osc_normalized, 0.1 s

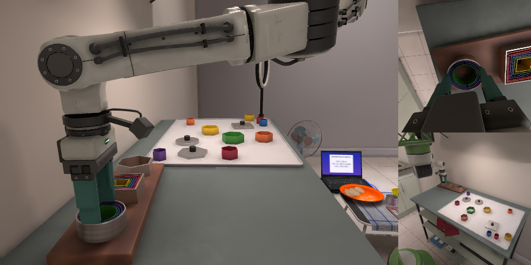R 731 471 67, 0 0 -100, 27 -96 0, 60. Base. Camera 446 818 289, 29 -92 -25, -96 -29 -3

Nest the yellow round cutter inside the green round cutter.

[-0.002, -0.020, 0.075, 0.000, 0.000, 0.000, -0.47, 0.000, 0.000, 0.000]
